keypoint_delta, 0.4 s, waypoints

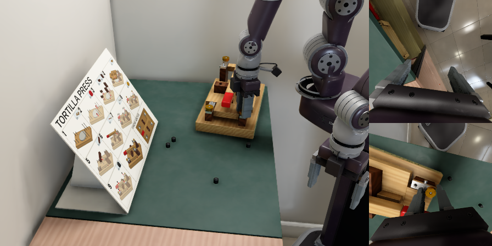R 179 652 1039, 0 100 0, 27 0 -96, 32. L 343 648 676, 0 100 0, 73 0 -68, 94. Base. Camera 1602, 0 56 83, 100 1 0

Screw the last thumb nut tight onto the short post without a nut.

R500500499465499469535499535 L500500500500500500500500500 B500500500
